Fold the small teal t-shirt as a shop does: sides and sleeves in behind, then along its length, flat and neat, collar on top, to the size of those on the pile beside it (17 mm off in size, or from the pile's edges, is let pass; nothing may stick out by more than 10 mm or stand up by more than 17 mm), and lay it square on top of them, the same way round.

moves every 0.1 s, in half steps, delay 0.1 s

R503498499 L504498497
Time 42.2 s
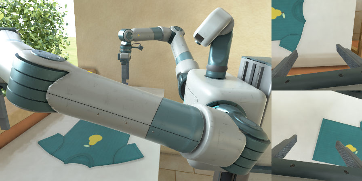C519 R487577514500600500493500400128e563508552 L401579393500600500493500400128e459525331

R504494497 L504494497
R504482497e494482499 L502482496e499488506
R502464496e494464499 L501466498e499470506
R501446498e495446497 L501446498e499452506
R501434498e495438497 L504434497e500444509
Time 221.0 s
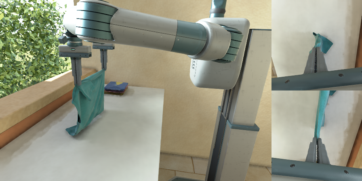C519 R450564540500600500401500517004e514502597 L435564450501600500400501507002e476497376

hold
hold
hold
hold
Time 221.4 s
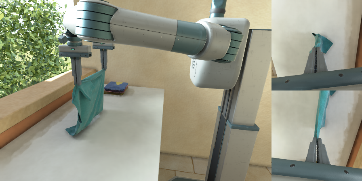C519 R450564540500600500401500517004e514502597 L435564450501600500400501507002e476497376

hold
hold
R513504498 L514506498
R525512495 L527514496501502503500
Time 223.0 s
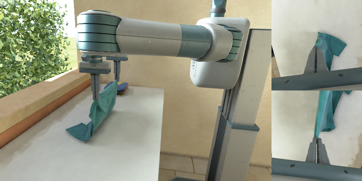C519 R473581536500600500401500517004e522511606 L458581447499600500400499508002e480505365

R566562489 L566562489
R566562489 L566562489
R568562490e515534510 L567562488
R568562490e515534510 L567562488
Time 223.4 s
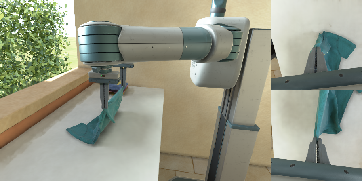C519 R483592534500600500401500517004e525517609 L468592445499600500400499508002e481511362

R568562490e514536507 L566562489
R566564489e514540507 L566564489
R566564489 L565564489
R564562490 L565562489
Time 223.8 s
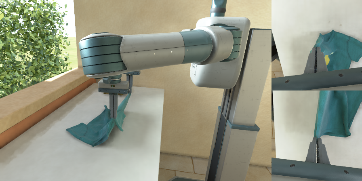C519 R494602533500600500401500517004e527523610 L479602443499600500400499508002e482518360

R564560490 L565560489
R563558492 L564560490
R561558491 L562558489
R561558491 L559558490e507542504
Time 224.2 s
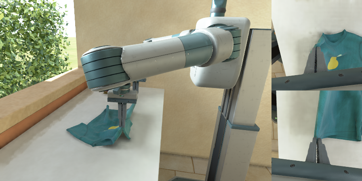C519 R504612531500600500401500517004e530530611 L489612441500600500400500508002e484525359

R557554489 L557554491
R555552490 L555552490
R552548491 L554548492
R551546493 L550544490
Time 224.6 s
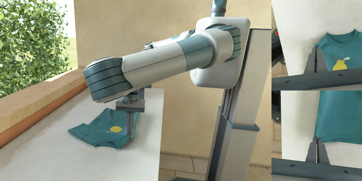C519 R513622530500600500401500517004e532538611 L498622440500600500400500508002e485532359

R548540494 L548540491
R544538494e509528496 L545538492
R539534493 L539534493
R534530495 L535530493
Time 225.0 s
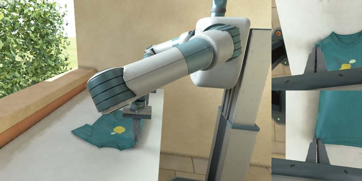C519 R520629528500600500401500517004e535544610 L505629438500600500400500508002e487539359

R524520497 L524520497
R514510498
hold
hold
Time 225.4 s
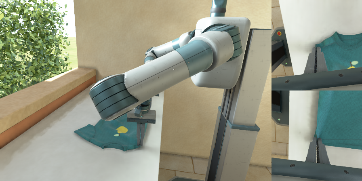C519 R525633528500600500401500517004e536547610 L510633438500600500400500508002e489543359

hold
R502498501500500500540 L501498498500500500540
L501498498500500500540
L501498498500500500523
